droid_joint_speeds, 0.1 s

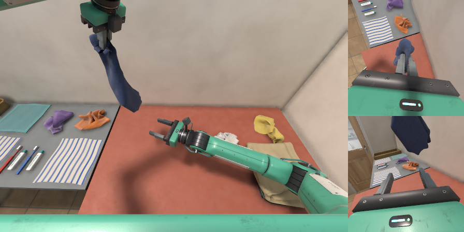R joints 37 32 -70 109 -155 5 -161, 527 82 1055, 40 91 -4, 92 -40 3, 68. L joints 121 33 -98 95 91 -110 115, 615 226 1387, 24 41 -88, 87 -49 1, 7. Torso joints 782. Base. Head 0 48. Camera 135 0 1571, 67 0 -75, 0 -100 0

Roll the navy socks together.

[-0.26, -0.04, 0.15, -0.03, -0.21, -0.14, -0.20, 0.38, 0.00, 0.00, 0.00, 0.00, 0.00, 0.00, 0.00, 0.96, 0.000, 0.000, 0.000, 0.00, 0.00, 0.00]
